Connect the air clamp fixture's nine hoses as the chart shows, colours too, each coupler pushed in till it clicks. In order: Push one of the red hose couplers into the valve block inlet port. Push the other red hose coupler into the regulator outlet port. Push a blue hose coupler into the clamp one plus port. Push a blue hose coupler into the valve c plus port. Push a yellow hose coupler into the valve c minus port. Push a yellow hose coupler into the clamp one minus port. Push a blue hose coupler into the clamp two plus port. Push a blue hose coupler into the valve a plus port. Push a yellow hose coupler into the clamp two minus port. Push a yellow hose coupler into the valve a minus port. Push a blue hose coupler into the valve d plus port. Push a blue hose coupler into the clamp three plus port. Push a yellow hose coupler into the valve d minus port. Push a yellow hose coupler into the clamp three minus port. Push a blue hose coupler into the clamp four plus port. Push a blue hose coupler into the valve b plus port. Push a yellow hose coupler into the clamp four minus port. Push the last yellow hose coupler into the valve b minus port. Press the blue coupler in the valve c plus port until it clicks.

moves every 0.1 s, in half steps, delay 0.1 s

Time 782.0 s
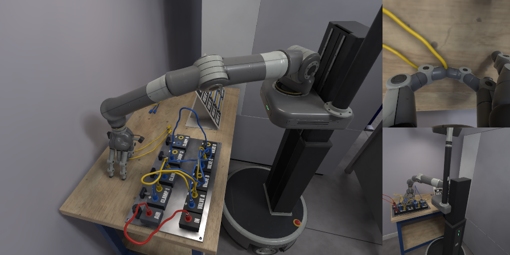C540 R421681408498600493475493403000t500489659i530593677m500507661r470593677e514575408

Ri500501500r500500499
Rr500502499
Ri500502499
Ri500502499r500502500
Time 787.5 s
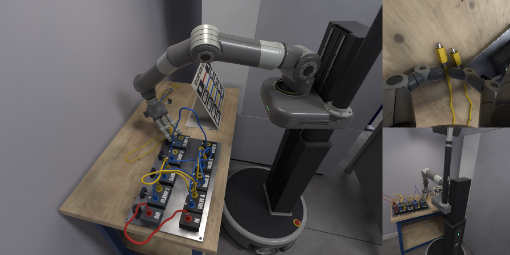C540 R460682459527595483554471421007t500484657i530623659m500514660r470623659e511559431

Ri500503497m500501500r500501499
hold
Rt500497502
Rt500503502m500495500
Rt500504502i500502498
R501508497497500499500t500504501m500495500
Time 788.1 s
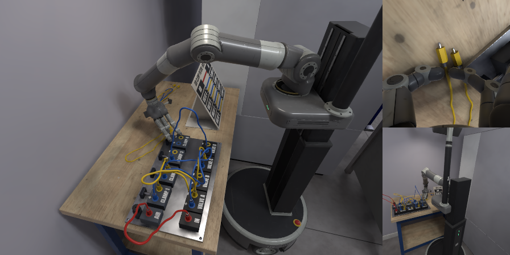C540 R460682460526595484554472421005t500485657i530623659m500513660r470625657e511558430

R503508497t500505500m500494500
Rt500499500m500494500
Rm500494499
R503506497m500494499
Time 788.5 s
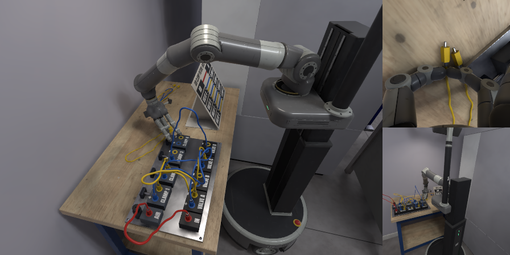C540 R460682460526595484554471421000t500487658i530623659m500508661r470625657e511558431

Rt500507496i500500499m500490493r500497502
R502502499t500514492i500497502m500481486r500494505
R502492499t500519488i500493505m500474479r500493506
R500478500i500492507r500492506
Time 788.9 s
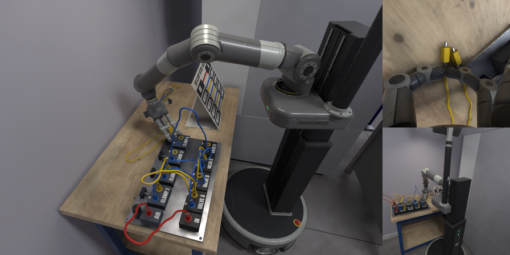C540 R460682459527595483554471421000t500487658i530620661m500507661r470621660e511558431

R501466502i500492506m500473479r500492506
R500460500t500519488i500496503r500492506
R500460500i500497502r500492505
R500466500t500516490i500495503m500476483r500492505
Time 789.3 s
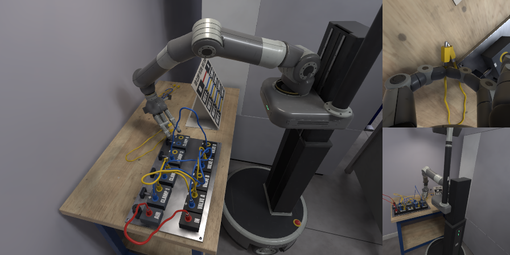C540 R460675459527595483554471421000t500488659i530611668m500508661r470611667e512554430

R500480500t500513492m500480487r500492505
Rt500510494i500495503m500484490r500492505
Ri500495503r500492504
hold
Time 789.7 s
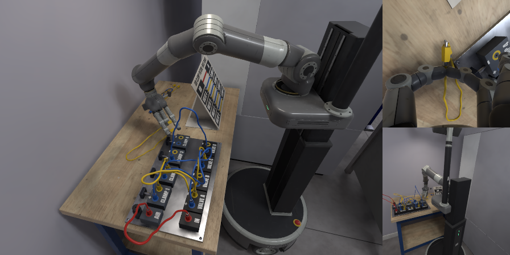C540 R460671459527595483554471421000t500488659i530605672m500508662r470601674e513551430

Ri500498501
R502494493491494499500r500496501
R506488485480486496500
R508480480471478495500t500511493i500499500m500483488r500498501
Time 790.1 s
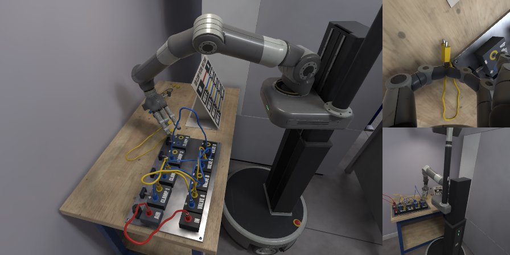C540 R461670458528594479556467424000t500488659i530602674m500508662r470595676e513551431

R511476475463474496500
R511474471459472497500t500513492i500498501m500480486
R511476471457472498500t500514490i500497501m500478484
R511476471456472500500t500516489m500475482
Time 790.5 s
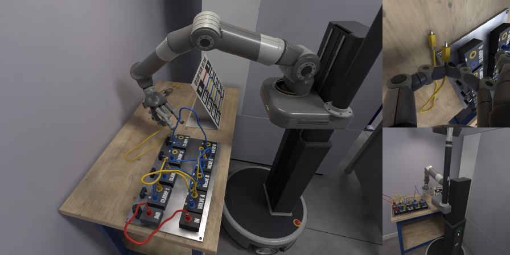C540 R463665452537585461568447450000t500488659i530600674m500508662r470594676e512551441

R511476471454474503500t500517488i500497501m500473479
R511476471456474507500t500519486i500497501m500471477
R512476473456474509500
R511476471455476511500
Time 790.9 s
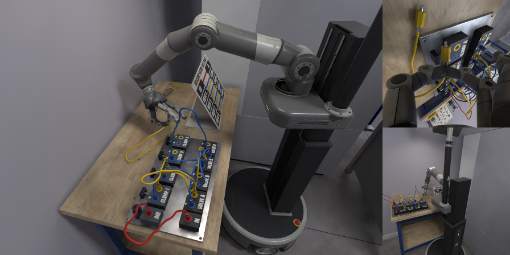C540 R466659445544570444578439484000t500489659i530596676m500508662r470594677e511554452

R511478471456478513500
R511478471457478515500
R511478471457478515500
R511478471457480517500
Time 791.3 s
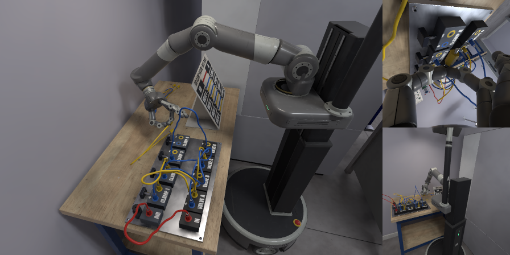C540 R468653438548555432584449518000t500489659i530595676m500508662r470594677e512558460

R511478471458480521500
R513480470461482522500
R515482463464486519500
R515490452473490514500
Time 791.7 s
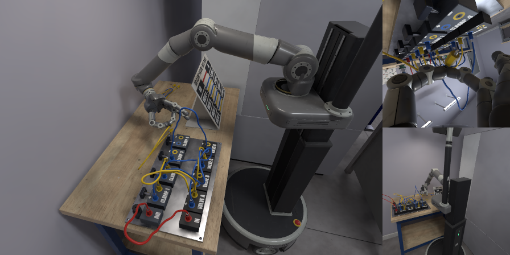C540 R471649431551541425586472543000t500490659i530595676m500507662r470594677e512560464

R518498441482492510500t500518487m500471477
R519506432491496505500
R520514430t500515490i500498501m500475482r500499500
R518522441t500512492i500495502m500479486r500495502
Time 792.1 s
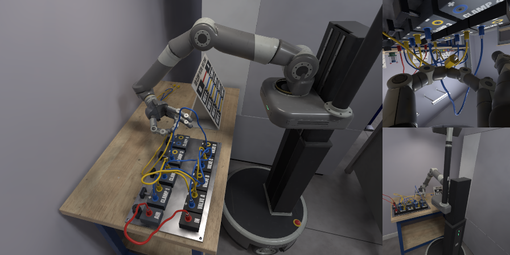C540 R475649417553535423585483550000t500490659i530595676m500508662r470594677e511559460

R512526456t500509494m500484489r500496501
R509528470i500499501r500499500
R504528482i500502499r500502499
R502520493r500503499
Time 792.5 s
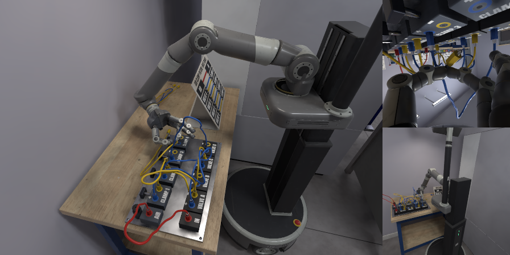C540 R478654408553535423585482550000t500490658i530592678m500507662r470591677e510559453

R501512497i500502499m500484490r500503499
hold
R500502500
hold
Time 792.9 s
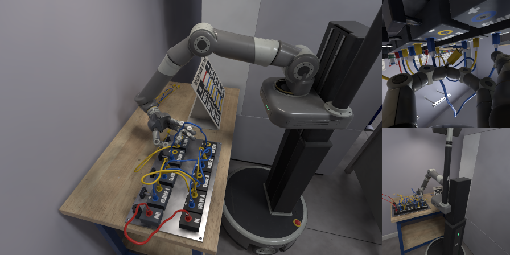C540 R478657408553535423585482550000t500490658i530594676m500507662r470594677e510562453

Rm500483489r500501500
Rt500511494m500480487
Rt500513492m500478484
Rt500506497i500501499m500491493r500501500
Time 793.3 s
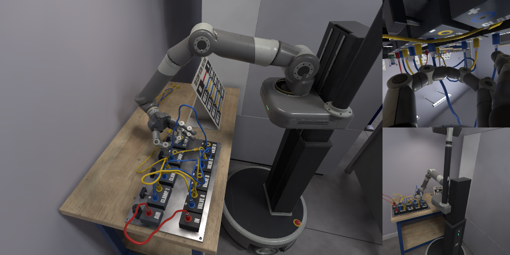C540 R478657408553535423585482550000t500490658i530594676m500507662r470595676e510562453

Ri500508496r500507496
Rt500507496i500511494m500487491r500510494
Rt500511493i500499500m500482487r500499500
Rt500508495i500491504m500485490r500491504
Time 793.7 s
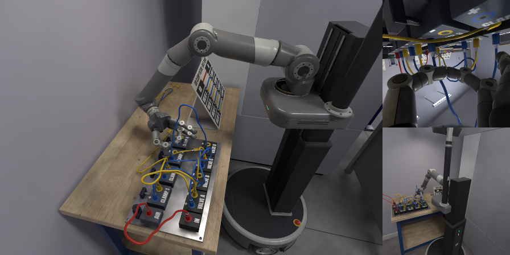C540 R478657408553535423585482550000t500491658i530602672m500508661r470602672e510562453

Rt500505497i500491504m500490493r500491504
Rt500501498i500491504m500495496r500491504
Rt500499500i500495502m500498498
Ri500506498m500498498r500506498
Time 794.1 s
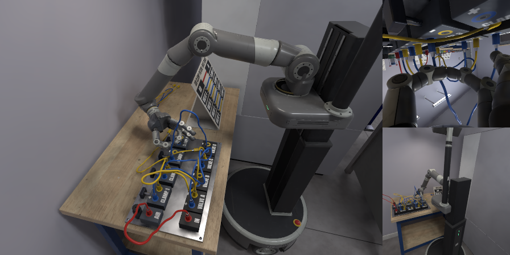C540 R478657408553535423585482550000t500491657i530592677m500508661r470592677e510562453

Rt500499499i500513494m500498498r500513494
R499498503t500499499i500513494m500499498r500514493
R496494506t500495500i500514492m500503499r500515491
R492488513t500491501i500519488m500509500r500516490
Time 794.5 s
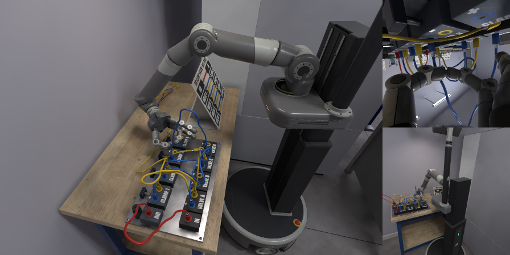C540 R477657408553535423585482550000t500488657i530602672m500509660r470602672e510562453

R485480524t500489501i500519487m500511500r500516489
R477472531t500492501i500515489r500512491
R470468536503498501500t500496500m500504500r500509493
R466470529506494506500t500499500m500500501
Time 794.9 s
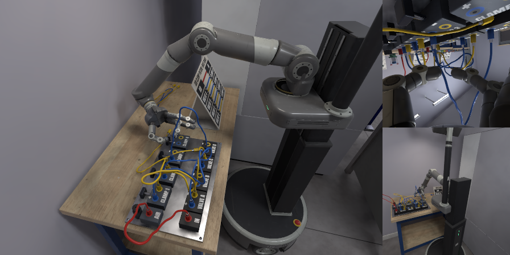C540 R473652414553536423585482550018t500479658i530624658m500520660r470620660e510561456

R461482509515486512500t500501500m500499500
R458496489522480516500r500501499
R455508469529474522500m500499500
R454512459532470525500m500499500
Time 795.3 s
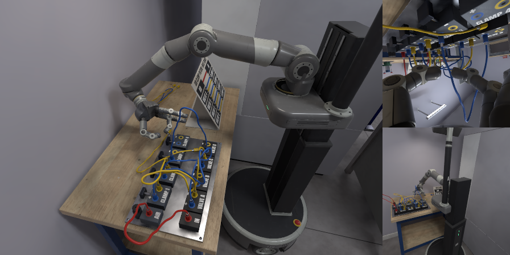C540 R464649415557551435580483557017t500479657i530625657m500519660r470624657e509562453

R452508453531470529500
R452504453532470531500t500501501m500499500
R452500453531470534500t500501500
R452500453529470534500t500501500
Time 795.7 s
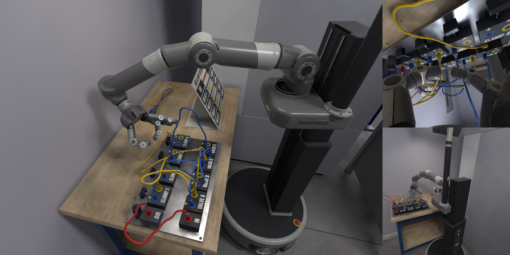C540 R454651406555575463569484571015t500479658i530625657m500518660r470625657e509566436

R455506454528470537500
R460516457526470538500
R464528462526472538500
R467538467524472540500
